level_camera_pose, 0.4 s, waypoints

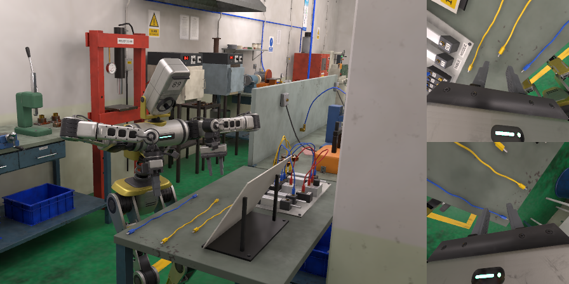R -190 537 1477, 14 96 -26, 28 -29 -92, 38. L 32 538 1766, 15 99 -7, -98 16 13, 38. Base. Camera 672, 1 22 98, 100 -4 0
R452634619514596474528471408038 L508635691515599493402516513038 B500500500

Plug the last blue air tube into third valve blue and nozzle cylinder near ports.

R443640612488592462558475422038 L498640695522595524406513531038
